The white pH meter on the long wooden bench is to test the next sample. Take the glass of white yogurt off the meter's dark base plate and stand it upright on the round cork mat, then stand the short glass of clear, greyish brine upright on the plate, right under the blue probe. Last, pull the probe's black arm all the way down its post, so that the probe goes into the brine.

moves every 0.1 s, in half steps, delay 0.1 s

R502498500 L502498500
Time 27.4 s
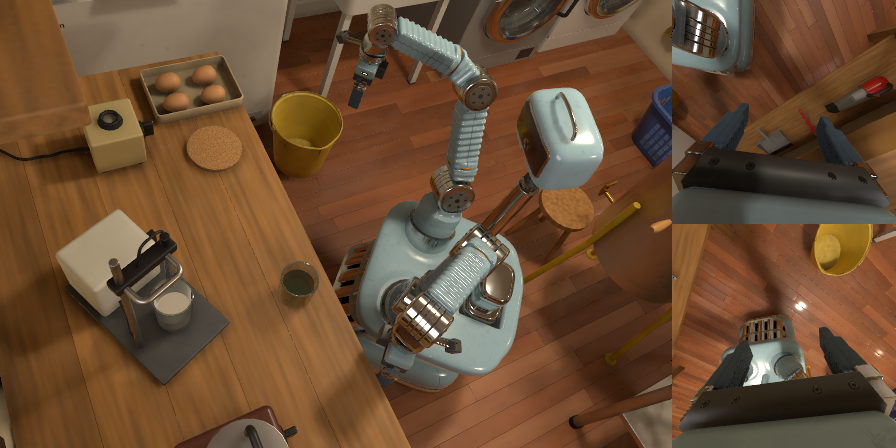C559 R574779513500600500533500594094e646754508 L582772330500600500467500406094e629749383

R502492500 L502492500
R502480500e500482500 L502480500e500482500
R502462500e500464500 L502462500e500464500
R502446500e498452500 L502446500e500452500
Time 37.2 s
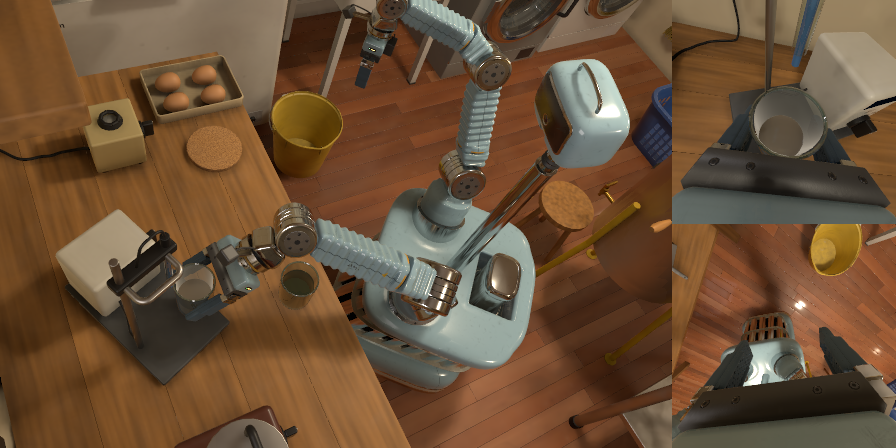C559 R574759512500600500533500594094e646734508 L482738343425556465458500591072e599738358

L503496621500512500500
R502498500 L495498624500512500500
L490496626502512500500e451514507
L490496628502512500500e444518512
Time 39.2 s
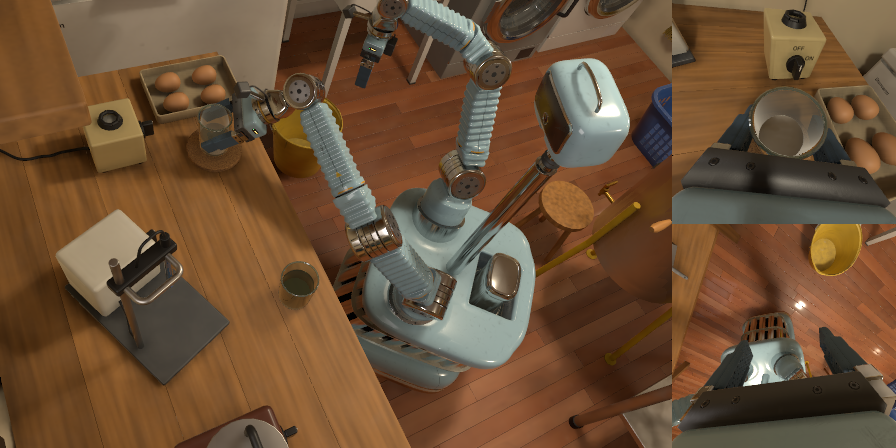C559 R574759513500600500533500594094e646734508 L479743436418556489486500599072e572748388

hold
L502500498500500500523
hold
hold
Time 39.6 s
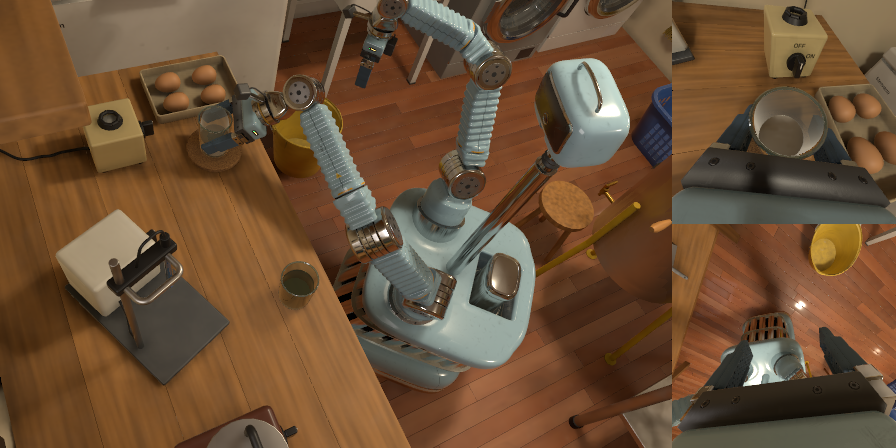C559 R574759513500600500533500594094e646734508 L479744436418556489486501599080e572748387

hold
L504494500
L518490502
L536484504
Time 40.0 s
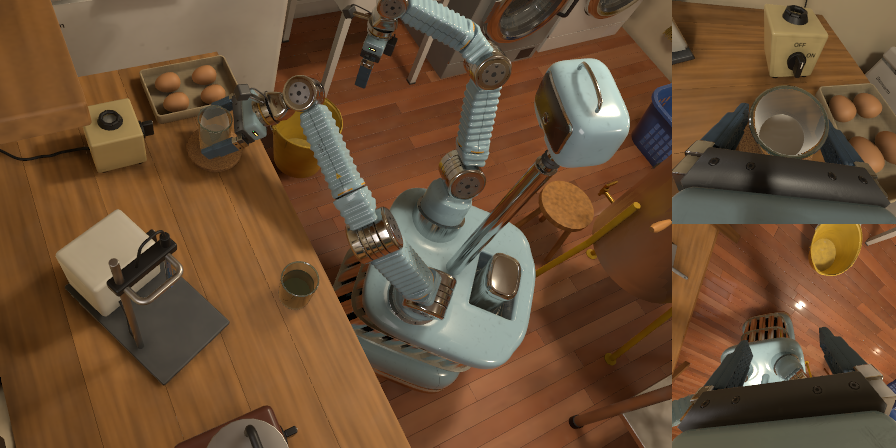C559 R574759513500600500533500594094e646734508 L480744436418556489486500599094e572748387

L562476503
L581474497502498502500
L589476475500490504500
L588482447499480506500e556470452
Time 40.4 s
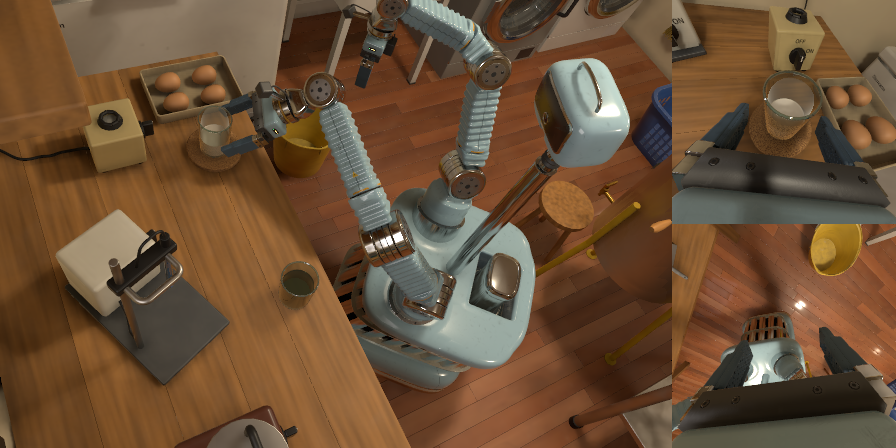C559 R574759513500600500533500594094e646734508 L491740436418555488486500599094e577744384

L579492420497472508500
L573496401497468508500
L572500393497466508500
L570500391497464508500
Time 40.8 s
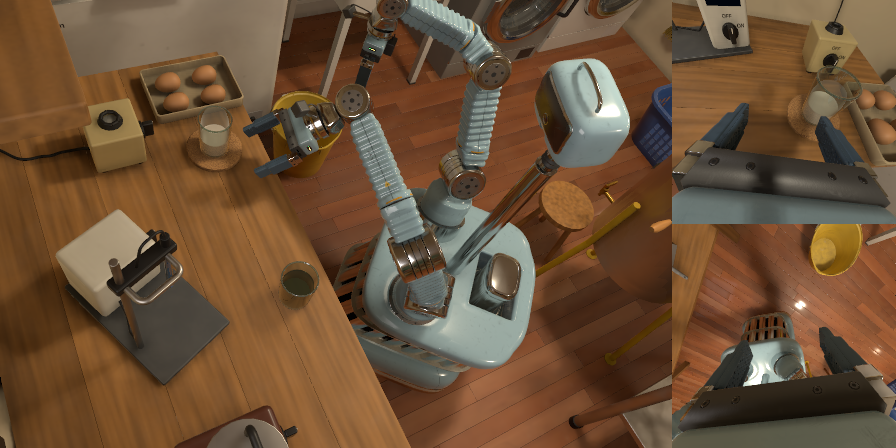C559 R574759513500600500533500594094e646734508 L506739421418550473469500595094e590738373

L570500389495462510500
L570498389495462510500
L570496389495464510500
L570494391495464508500
